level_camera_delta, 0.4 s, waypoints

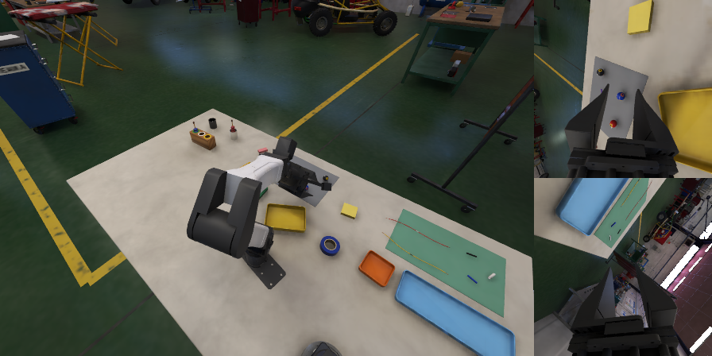R 541 489 11, 22 44 87, -55 -68 48, 38. L 161 551 488, 56 74 38, -44 65 -61, 44. Camera 647, 0 72 70, 100 0 0

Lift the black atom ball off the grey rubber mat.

R498487542498503547500 L516501521526530527501
